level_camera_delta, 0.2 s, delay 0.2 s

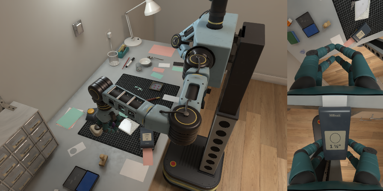R 306 959 916, -8 100 3, 34 0 94, 53, tips 19 -34 130, 19 35 131, -19 35 131, -19 -34 131. L -167 691 524, 0 100 0, 74 0 68, 0, tips 18 6 130, 19 -7 130, -19 -6 131, -19 7 130. Camera 1740, -3 70 72, 100 4 0

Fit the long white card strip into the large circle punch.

R497497501500500500485t500530491i500452478m500454480r500546479 L500500500t500497499i500503499m500503498r500497498
